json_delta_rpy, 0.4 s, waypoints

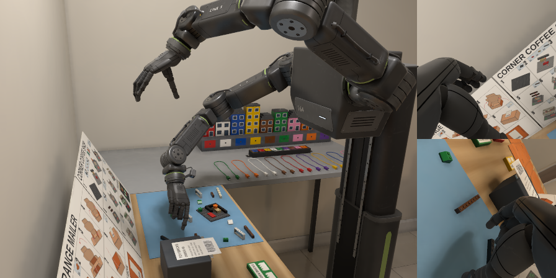R 503 -94 843, 20 8 -98, -18 98 5, 44, tips 13 1 104, 13 78 105, 5 37 62, -8 34 55, -18 33 50. L 568 -22 1250, 0 0 -100, -100 0 0, 81, tips 13 10 103, 18 -89 104, 3 -90 105, -11 -90 102, -24 -88 86. Base. Camera 697 897 1412, -27 -92 -29, -96 27 1

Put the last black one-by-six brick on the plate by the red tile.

{"right": {"position": {"x": 45.5, "y": 38.8, "z": -14.1}, "rotation": {"roll": -1.7, "pitch": -6.3, "yaw": 21.5}, "thumb": {"thumb_x": 0.1, "thumb_y": -0.2, "thumb_z": 0.0}, "index": {"index_x": 0.1, "index_y": -0.5, "index_z": -0.8}, "middle": {"middle_x": 0.0, "middle_y": 0.0, "middle_z": -0.4}, "ring": {"ring_x": 0.0, "ring_y": 0.0, "ring_z": 0.1}, "little": {"little_x": 0.1, "little_y": 0.0, "little_z": 0.1}}, "left": {"position": {"x": 0.2, "y": 1.0, "z": -0.1}, "rotation": {"roll": 0.0, "pitch": 0.1, "yaw": 0.0}}, "base": {"forward": 0.2, "left": 0.0, "turn_left": 0.0}}
